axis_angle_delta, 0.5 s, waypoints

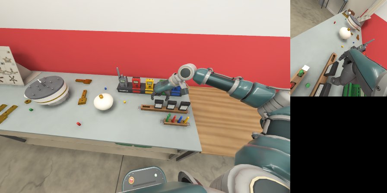R 474 -160 917, 0 0 -100, 26 97 0, 44, tips 15 6 124, 15 87 125, 6 44 74, -10 41 66, -22 39 59. Base. Head -9 50. Camera 129 -17 1378, 63 -10 -77, -16 -99 0

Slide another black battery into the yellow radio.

position: 0.0 0.0 -1.6; rotation: -0.12 -0.61 0.78 0.3; gripper: 4.4; thumb: 0.0 0.0 0.0; index: 0.0 0.0 0.0; middle: -0.1 -0.1 -0.1; ring: 0.0 0.0 0.0; little: 0.0 0.0 0.0
base: 0.0 0.0 0.0
